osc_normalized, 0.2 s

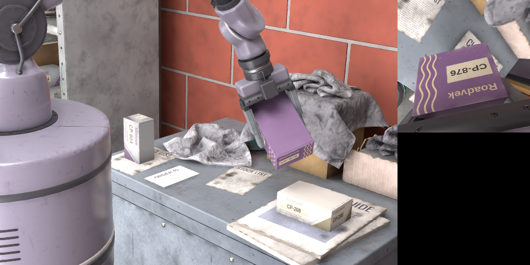R 357 -502 196, 5 -37 -93, 20 -91 37, 89. Camera -970 -306 666, 94 -1 -34, 0 -100 2

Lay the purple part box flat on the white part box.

[-0.079, -0.063, -0.029, -0.012, 0.172, 0.127, -0.58]
